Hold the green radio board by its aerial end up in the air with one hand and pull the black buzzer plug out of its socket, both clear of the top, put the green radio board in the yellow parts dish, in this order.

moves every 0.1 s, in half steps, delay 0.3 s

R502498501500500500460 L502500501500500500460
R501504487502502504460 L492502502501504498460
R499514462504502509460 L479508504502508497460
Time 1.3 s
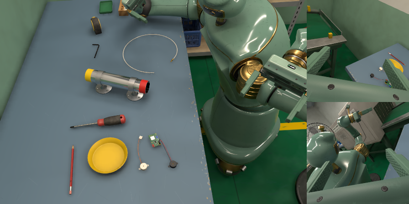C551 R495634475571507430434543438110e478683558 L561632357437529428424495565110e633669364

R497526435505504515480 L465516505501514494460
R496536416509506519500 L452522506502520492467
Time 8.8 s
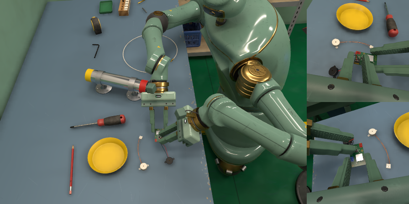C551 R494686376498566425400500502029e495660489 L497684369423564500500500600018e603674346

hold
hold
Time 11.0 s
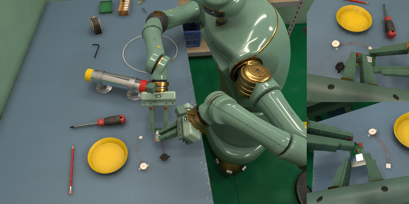C551 R494686376498566425400500502029e495660489 L497681369423564500500500600010e601673345

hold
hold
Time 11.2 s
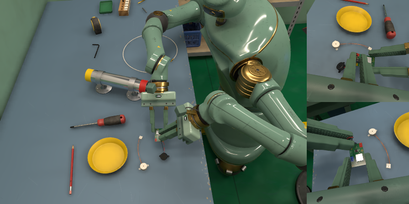C551 R494686376498566425400500502029e495660489 L497681369423564500500500600010e601673345

hold
hold
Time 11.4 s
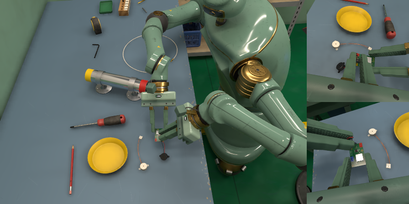C551 R494686376498566425400500502029e495660489 L497681369423564500500500600010e601673345

hold
hold
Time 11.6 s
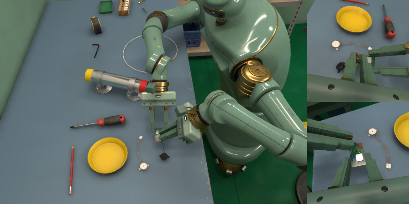C551 R494686376498566425400500502029e495660489 L497681369423564500500500600010e601673345

hold
hold
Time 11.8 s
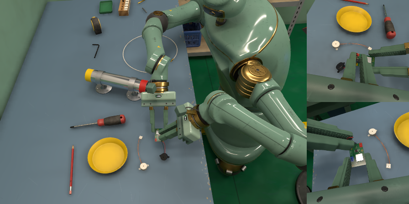C551 R494686376498566425400500502029e495660489 L497681369423564500500500600010e601673345

hold
hold
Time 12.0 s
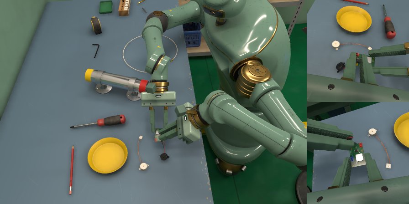C551 R494686376498566425400500502029e495660489 L497681369423564500500500600010e601673345

hold
hold
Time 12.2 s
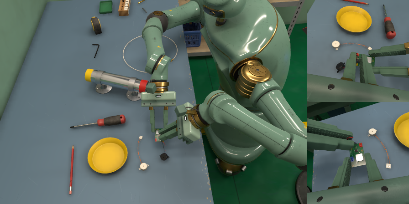C551 R494686376498566425400500502029e495660489 L497681369423564500500500600010e601673345

hold
hold
